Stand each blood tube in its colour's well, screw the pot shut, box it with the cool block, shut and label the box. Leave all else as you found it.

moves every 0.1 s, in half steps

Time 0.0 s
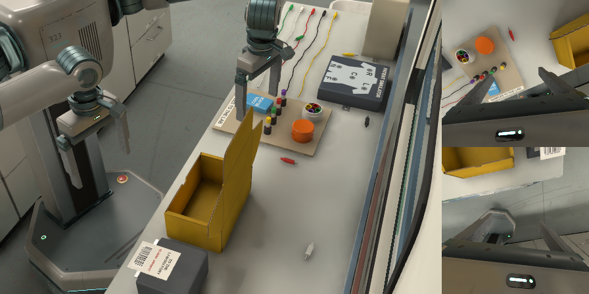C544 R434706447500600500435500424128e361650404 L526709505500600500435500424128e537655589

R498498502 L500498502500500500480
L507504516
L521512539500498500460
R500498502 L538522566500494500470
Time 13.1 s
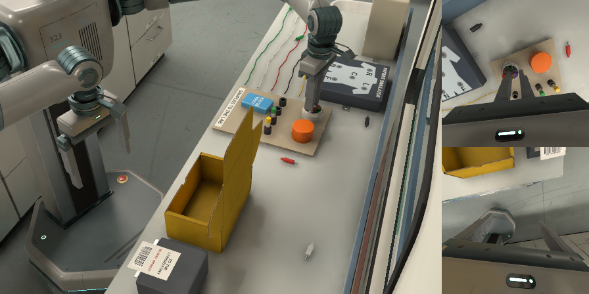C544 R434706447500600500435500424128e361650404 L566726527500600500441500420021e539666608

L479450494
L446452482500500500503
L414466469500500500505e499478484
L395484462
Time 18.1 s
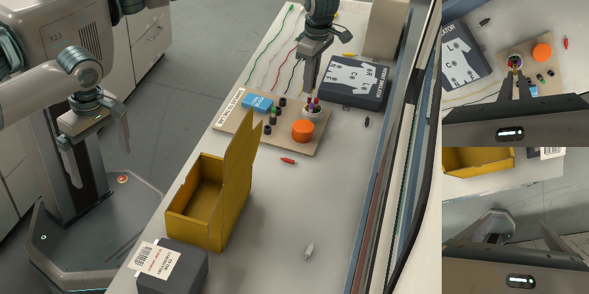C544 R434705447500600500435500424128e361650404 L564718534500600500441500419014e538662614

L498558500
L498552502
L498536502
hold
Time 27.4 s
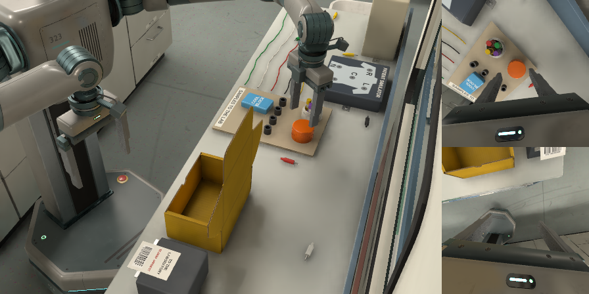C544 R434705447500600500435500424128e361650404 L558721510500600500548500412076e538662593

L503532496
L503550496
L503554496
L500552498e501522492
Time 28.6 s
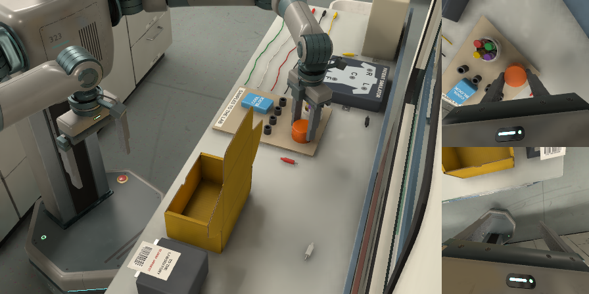C544 R434706447500600500435500424128e361650404 L559735509500600500548500412059e539668592

hold
hold
L498498502500500500492
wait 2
L498468502500480500500
L499436504500458500500
L505402515500438500500
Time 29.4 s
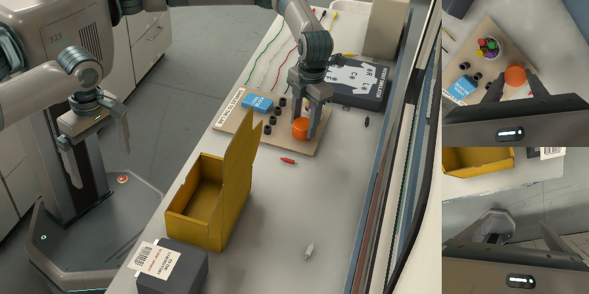C544 R434706447500600500435500424128e361650404 L559731509500600500556500417059e539667592

L514392533500430500500
L530418569500426500500e497460550
L544454600500426500500
L549484609500428500500
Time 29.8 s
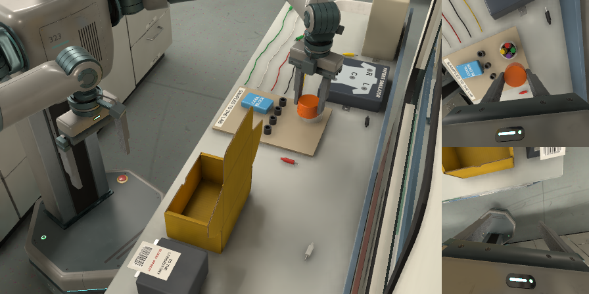C544 R434706447500600500435500424128e361650404 L563717518500600500584500446059e538660599

L543496596500434500500
L527498562500454500500
hold
hold
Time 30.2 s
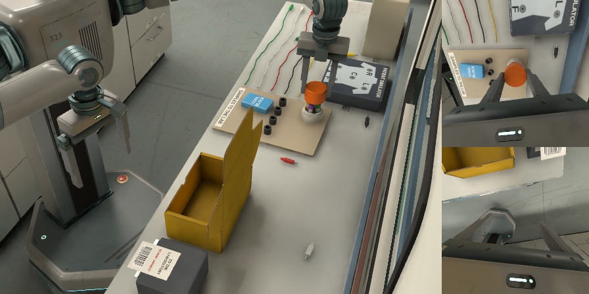C544 R434705447500600500435500424128e361650404 L569717530500600499596500473059e538661609

L498498502502498498500
hold
hold
L498498502500500500500
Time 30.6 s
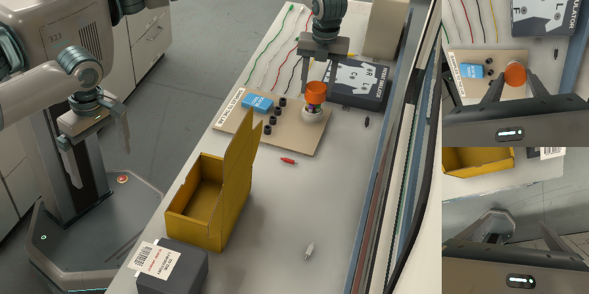C544 R434706447500600500435500424128e361650404 L569717530500600500597500474059e538660609

L498508502
L498526502
L498540502
L498544502
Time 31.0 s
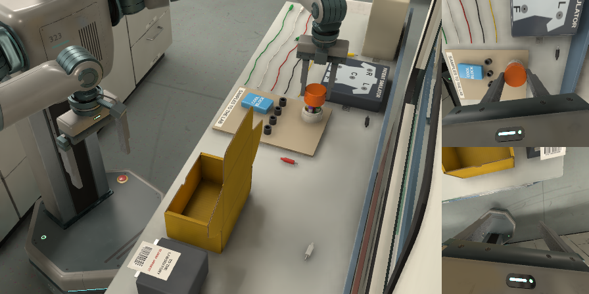C544 R434705447500600500435500424128e361650404 L569720530500600500597500474059e538662609

L498542502
L498538502
L496532501
hold
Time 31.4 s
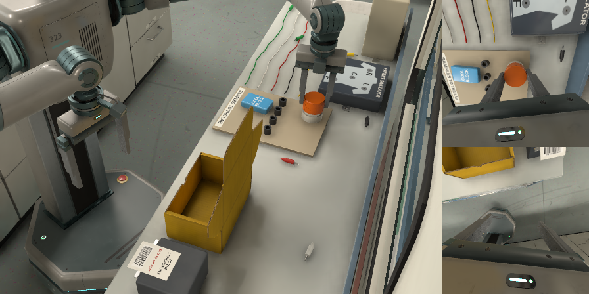C544 R434705447500600500435500424128e361650404 L569727530500600500597500474059e538665610

hold
hold
hold
hold
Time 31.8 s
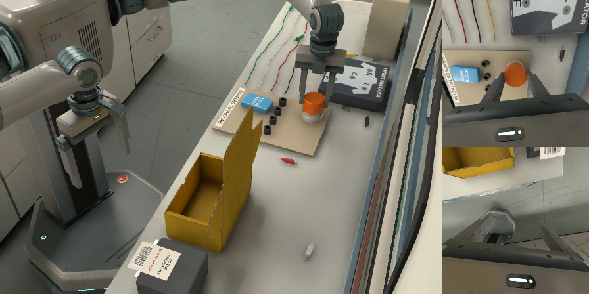C544 R434706447500600500435500424128e362650404 L569727530500600500597500474059e538665610

hold
hold
hold
hold
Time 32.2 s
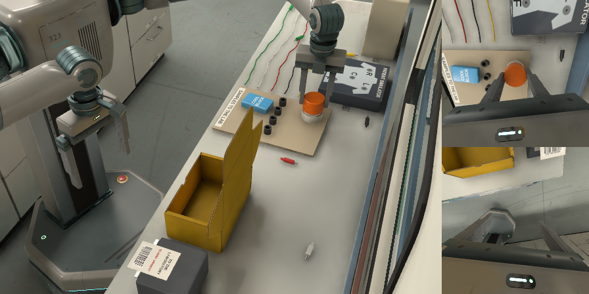C544 R434706447500600500435500424128e362650404 L569727530500600500597500474059e538665610

L498514502500542500500e500502498
L498514502500586500500e500504498
L498514502500620500500e500504500
L498514502500632502500
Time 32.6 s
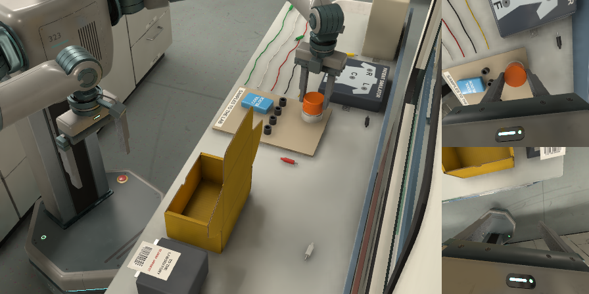C544 R434705447500600500435500424128e362650404 L569727530501600500581500442059e538665610

L498514502500636502500
L498514502500636500500
L498514502500638500500e500508498
L498514502500638500500e500506500
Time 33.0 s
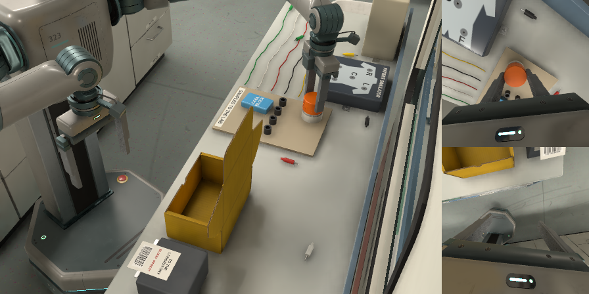C544 R434705447500600500435500424128e362650404 L569727530501600500519500402059e538666610

L498514502500638502500
L498514502500638502500
L498514502500638502500
L498514502500638500500e500506498
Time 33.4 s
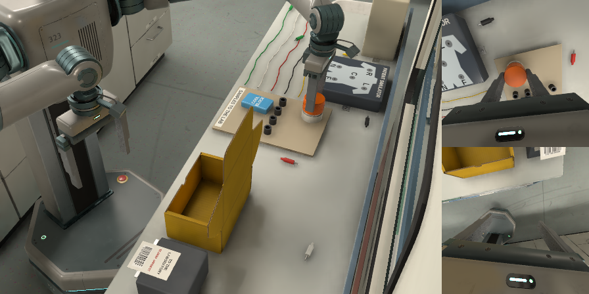C544 R434705447500600500435500424128e362650404 L569727530500600500445500417059e538666610

L498514502500638500500
L498514502500636500500
L498514502500636500500
L498514502500638500500
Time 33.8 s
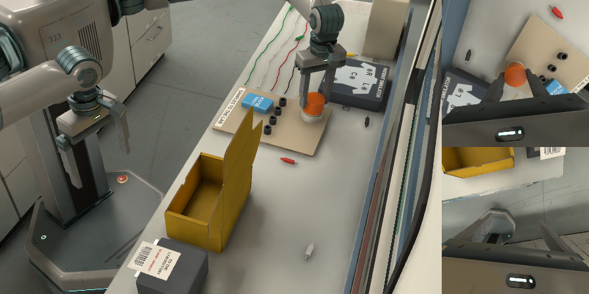C544 R434705447500600500435500424128e362650404 L569727530500600500402500479059e538667610

L498512502500638500500e501506496
L498512502500638500500e501502496
L498512502500638500500
L498512502500638500500
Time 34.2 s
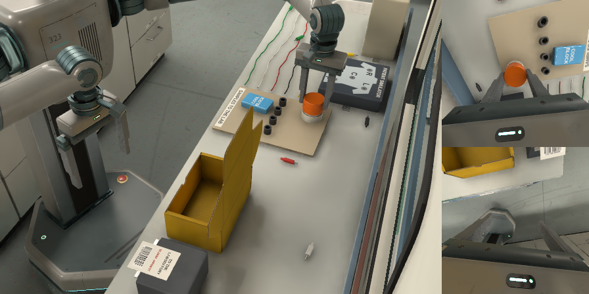C544 R434705447500600500435500424128e362650404 L569727530500600500415500553059e538667610

L498512502500638500500
L498512502500638500500
L498512502500636500500e501506496
L498512502500636500500e501502496
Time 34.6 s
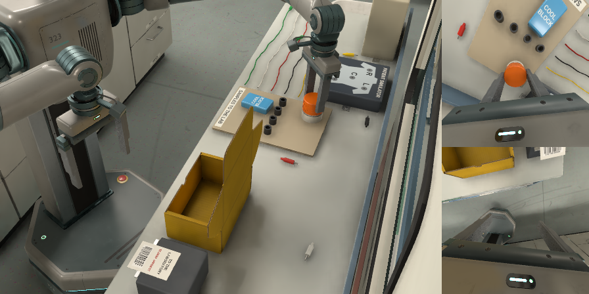C544 R434705447500600500435500424128e362650404 L569727530500600500477500597059e538668610

L498512502500638500500
L498512502500638500500
L498512502500638500500
L498512502500630500500e501506496
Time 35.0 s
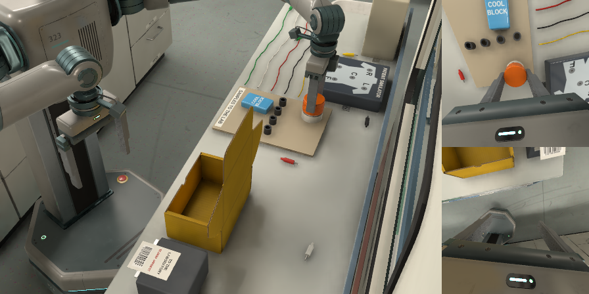C544 R434706447500600500435500424128e362650404 L569727530500600500551500586059e539668610

L498512502500594500500
L497512504500554500510
hold
L498504502500500500500
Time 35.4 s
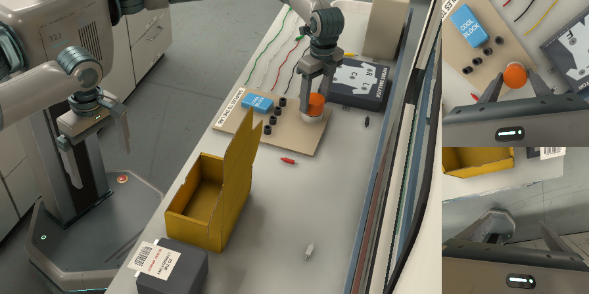C544 R434706447500600500435500424128e362650404 L569729530500600500581500558069e538668610

L496496501500460500500
L496494501500416500500
L498496500500386500500
L498496500500372500500e501498492
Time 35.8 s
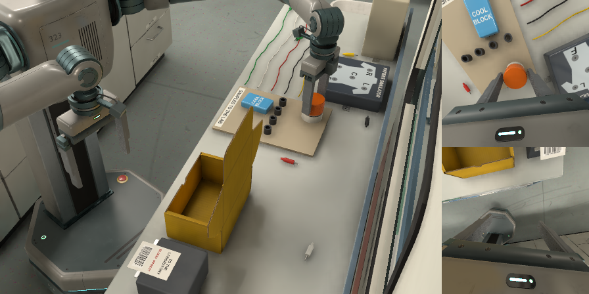C544 R434705447500600500435500424128e361649404 L569729531499600500556500583069e539669610

L498496500500368500500
L498494500500366500500
L498496502500366500500e499496496
L498496502500366500500
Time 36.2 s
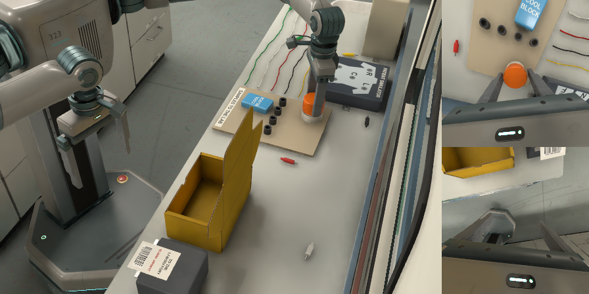C544 R434706447500600500435500424128e361649404 L569729530499600500484500599069e539668610

L498496502500366500500
L498494502502366500500
L498496502502366500500e502498490
L498496502502366500500
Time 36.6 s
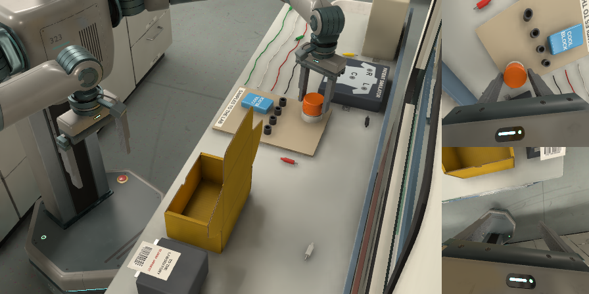C544 R434705447500600500435500424128e361650404 L569728530499600500420499560069e538668610

L498496500500366500500e501494492
L498498500500366500500
L498498502500366500500
L498496502500366500500e501496492
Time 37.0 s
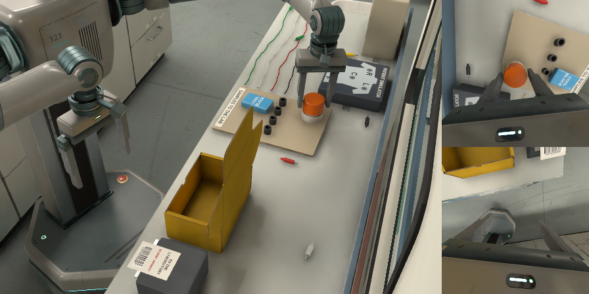C544 R434706447500600500435500424128e361650404 L569728530499600499401499489069e538667610

L498496502500366500500
L498496500500366500500
L498496502500366500500e502496490
L498496502500366500500
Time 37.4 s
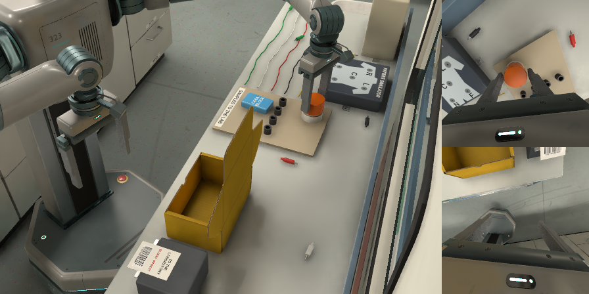C544 R434705447500600500435500424128e361650404 L569728530500600499436499423069e538667610

L500496502500366500500
L498496502500374500500e502498490
L498498502500408500500
L498498500
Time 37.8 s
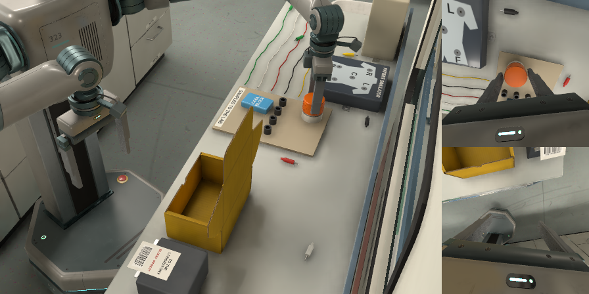C544 R434705447500600500435500424128e362649404 L569728530500600500501500400069e538666610

L498498500500480500500
hold
hold
L498498502500500500483
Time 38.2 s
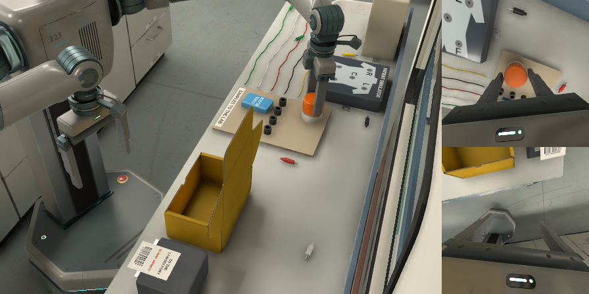C544 R434706447500600500435500424128e361649404 L569728530500600500510500400069e538666610

hold
hold
hold
L498498502500500500493
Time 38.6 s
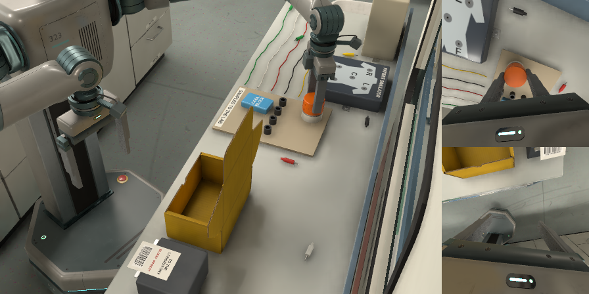C544 R434705447500600500435500424128e361649404 L569728530500600500509500400059e538666610

hold
hold
hold
hold
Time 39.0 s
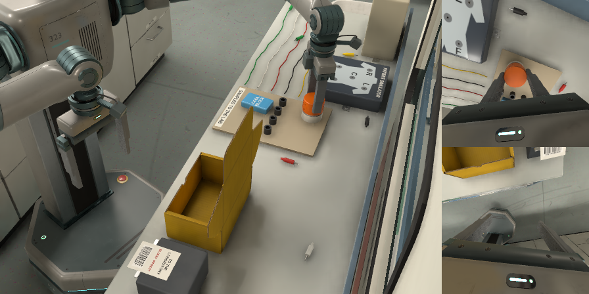C544 R434705447500600500435500424128e361649404 L569728530500600500510500400059e538666610

hold
R522492523516514503500 L498504500
R550486546536530505500 L498510500500508500500
R584478571555548508500 L498512500500542500500
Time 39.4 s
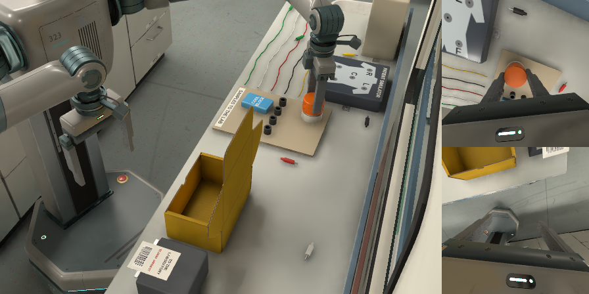C544 R437705450499600508430505429128e364650404 L569728530500600500509500400059e538666610

R606472587569558511500e570530505 L498512500500584500500e503506494
R620468596577564513500e568540505 L498512500500616500500e501506496
R626466597579568513493e560550503 L498512502500630500500e501506496
R626468595579568511500e551562501 L498512502500634500500e501508496
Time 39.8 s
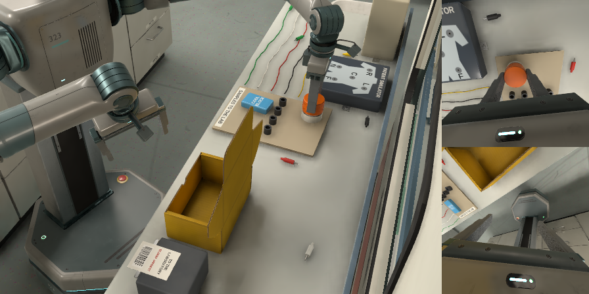C544 R455700464502589546410521463126e375655405 L569728530500600500457500410059e538666610

R627470591577566511483e541572500 L498512502500634500500e501508494
R624474587577564511500e533576500 L498512500500636500500e501508496
R625476583575564510488 L498512500500636500500e501508494
R624480578575564510500 L498512500500636500500
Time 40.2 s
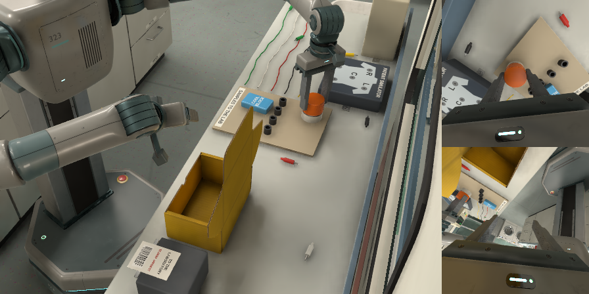C544 R476696479519562576403521508097e382666405 L569728530500600500406500465059e538666610

R622482574573562510493 L498512502500636500500
R610486566568558509500 L498512502500636500500
R594488554557550509500 L498512502500636500500e501508496
R560490536538534505500 L498512502500636500500e501506496
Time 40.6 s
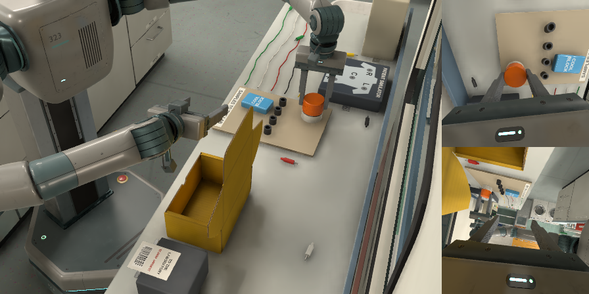C544 R495694490543533584410505544090e385680406 L569728530500600500408500539059e538667610

R531494520 L498512502500636500500e501508496
L498512502500636500500e501508496
R502498502502502498500 L498512502500634500500e501508496
L498512500500634500500e501508494
